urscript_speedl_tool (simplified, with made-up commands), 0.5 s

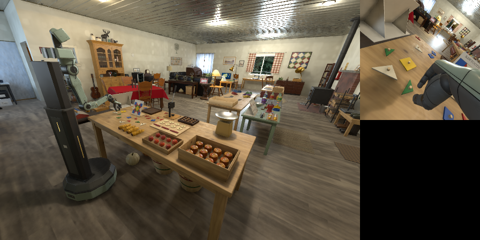R -924 671 1960, -1 100 1, 53 0 85, 10, tips 19 35 149, 21 76 150, 8 53 90, -13 48 80. Base. Camera 756, 1 38 92, 100 -3 0

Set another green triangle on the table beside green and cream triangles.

speedl(in_tool([-0.181, -0.118, 0.017, -0.01, 0.00, 0.41]), a=5)
rq_move(233)
set_thumb([0.000, 0.000, 0.000])
set_index([0.000, 0.000, 0.000])
set_middle([0.000, 0.000, 0.000])
set_ring([0.000, 0.000, 0.000])
set_base([0.000, 0.000, 0.000])
